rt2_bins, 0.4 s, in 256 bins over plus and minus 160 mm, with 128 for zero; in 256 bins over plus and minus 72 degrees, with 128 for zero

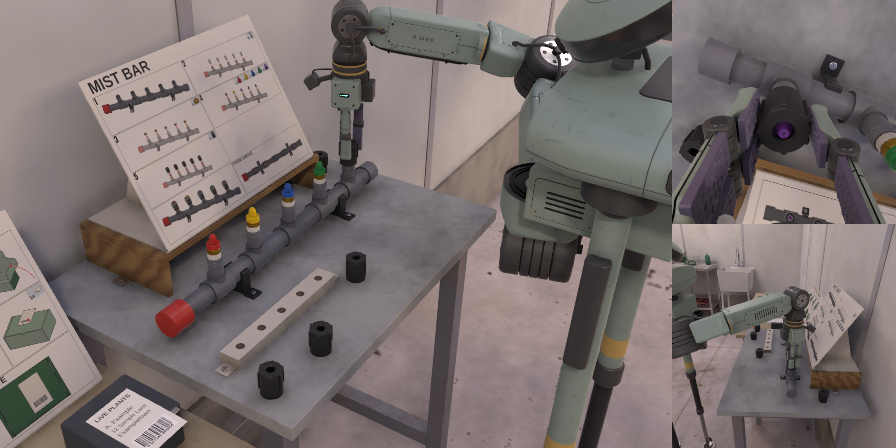R 664 -138 128, 0 0 -100, -35 94 0, 35. Base. Camera -69 1019 798, 47 -71 -53, -83 -55 0

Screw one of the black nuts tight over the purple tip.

0 128 128 128 128 128 44 202 128 128 128
